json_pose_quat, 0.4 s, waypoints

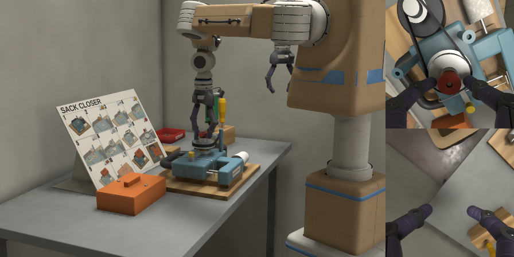R 430 -217 247, 0 0 -100, 48 88 0, 47, tips 0 -32 146, 0 32 147. L 441 171 140, 0 0 -100, -100 1 0, 36, tips 0 27 146, 0 -26 147. Base. Camera -680 1214 512, 73 -65 -23, -67 -75 0
{"right": {"position": [0.430, -0.217, 0.247], "rotation": [0.000, -0.249, -0.968, 0.000], "gripper": 0.047, "thumb": [0.000, -0.032, 0.146], "index": [0.000, 0.032, 0.147]}, "left": {"position": [0.441, 0.171, 0.140], "rotation": [0.000, 0.703, -0.711, -0.002], "gripper": 0.036, "thumb": [0.000, 0.027, 0.146], "index": [0.000, -0.026, 0.147]}, "base": [0.000, 0.000, 0.000]}

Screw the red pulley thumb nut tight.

{"right": {"rotation": [-0.005, -0.249, -0.968, 0.002], "gripper": 0.048}, "left": {"position": [0.441, 0.170, 0.139], "rotation": [0.000, 0.670, -0.743, 0.002], "gripper": 0.024, "thumb": [0.000, 0.019, 0.146], "index": [0.000, -0.021, 0.147]}, "base": [0.000, 0.000, -0.001]}
